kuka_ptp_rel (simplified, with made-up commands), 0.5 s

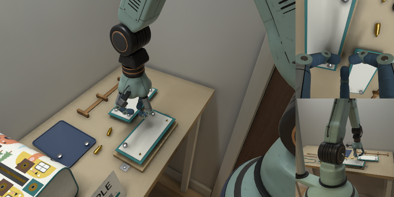R joints -4 22 123 -1 27 9, 382 26 68, 0 0 -100, 100 -7 0, 18, tips 0 -17 133, 15 8 133, -15 8 133. Torso joints 279. Base. Camera 12 346 540, 54 -54 -65, -72 -69 -3

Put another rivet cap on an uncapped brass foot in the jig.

PTP_REL {A1 -10.92, A2 4.67, A3 -9.64, A4 -2.99, A5 5.39, A6 34.44}
GRIP(19.8)
